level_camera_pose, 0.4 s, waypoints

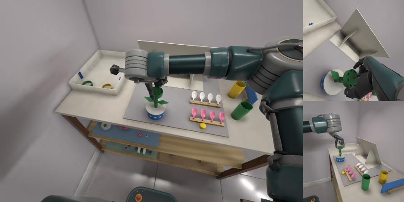R 19 395 381, 20 98 -5, 31 -1 95, 45, tips 15 6 124, 15 88 125, 6 44 73, -10 41 64, -22 40 57. Base. Camera 579, 0 78 63, 100 0 0
R505599345520598495531499595045t500500500i500500500m500500500r500500500l500500500 B500500500

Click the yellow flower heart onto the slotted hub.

R505588345520598495531499595045t500499500m500500501r500499502l501499502
